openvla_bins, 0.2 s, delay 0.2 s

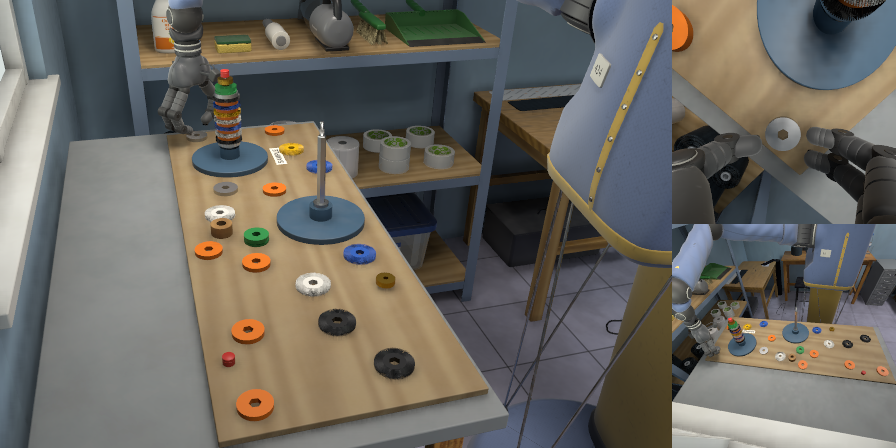R -339 -233 1607, -2 86 50, -57 41 -72, 50, tips 0 -37 161, 15 35 162, -15 36 162. Base. Camera 668, 2 -86 -51

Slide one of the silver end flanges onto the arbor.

128 128 128 128 128 128 84 128 128 128 128 128 128 128 128 128 128 128 128
